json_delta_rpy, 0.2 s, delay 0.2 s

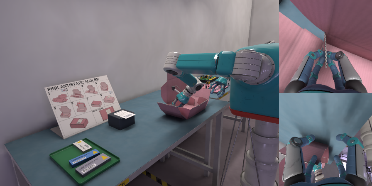R 389 -295 881, 24 53 -81, -79 60 16, 73, tips 0 -44 123, 44 0 123, 0 43 123, -43 0 123. L 502 64 846, 58 21 -79, 78 -42 46, 2, tips 0 7 122, 8 0 123, 0 -8 122, -8 0 123. Base. Camera -168 1027 1282, 69 -67 -27, -71 -71 -5

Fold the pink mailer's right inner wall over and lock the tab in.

{"right": {"position": {"x": 0.0, "y": 30.2, "z": -4.6}, "rotation": {"roll": 4.0, "pitch": -4.6, "yaw": 1.6}, "grip": 0.66, "thumb": {"thumb_x": 0.0, "thumb_y": -1.8, "thumb_z": 0.0}, "index": {"index_x": 2.1, "index_y": 0.0, "index_z": 0.0}, "middle": {"middle_x": 0.0, "middle_y": 2.0, "middle_z": 0.0}, "ring": {"ring_x": -1.9, "ring_y": 0.0, "ring_z": 0.0}}, "left": {"grip": 0.00}}
